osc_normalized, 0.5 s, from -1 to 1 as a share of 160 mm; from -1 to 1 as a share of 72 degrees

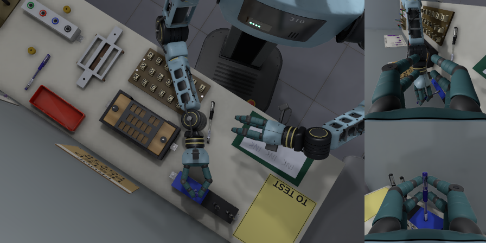R 605 -44 149, 94 35 2, 35 -94 -1, 5, tips 18 -11 131, 19 10 131, -19 11 130, -19 -11 130. L 375 13 186, 2 -88 -48, -5 48 -88, 21, tips 19 19 131, 19 -18 131, -19 -19 131, -19 19 131. Base. Camera 525 -109 1186, -11 -4 -99, -32 95 -1

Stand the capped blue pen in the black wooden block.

[-0.003, 0.000, -0.110, 0.000, 0.000, 0.000, 1.00, 0.000, -0.081, 0.033, 0.000, 0.118, 0.056, 0.000, 0.117, 0.050, 0.000, -0.118, 0.056, 0.000, 0.000, 0.000, 0.000, 0.000, 0.000, 0.63, 0.000, 0.000, 0.000, 0.000, 0.000, 0.000, 0.000, 0.000, 0.000, 0.000, 0.000, 0.000, 0.000, 0.000, 0.000]
